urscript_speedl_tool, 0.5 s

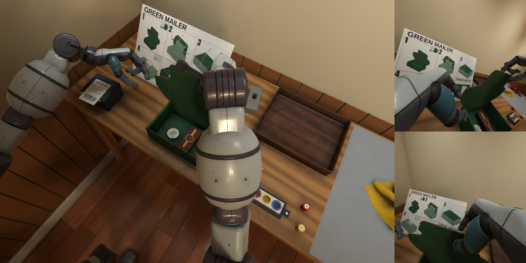R 43 544 475, -31 90 30, 54 -10 84, 13, tips 22 35 153, 23 81 155, 8 54 93. L -190 654 577, 64 51 -57, -67 0 -74, 18, tips 21 -31 153, 23 -86 154, 9 -55 93. Camera 832, 3 87 49, 100 -3 0

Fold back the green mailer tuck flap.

speedl(in_tool([0.000, 0.000, 0.000, 0.00, 0.00, 0.00]), a=5) # right
rq_move(255) # right
set_thumb([-0.001, 0.014, 0.000]) # right
set_index([0.002, -0.017, 0.000]) # right
set_middle([0.000, 0.000, 0.000]) # right
speedl(in_tool([-0.009, -0.032, -0.037, 0.01, 0.16, -0.02]), a=5) # left
rq_move(219) # left
set_thumb([0.000, -0.004, 0.000]) # left
set_index([0.000, 0.002, 0.000]) # left
set_middle([-0.002, 0.000, 0.001]) # left
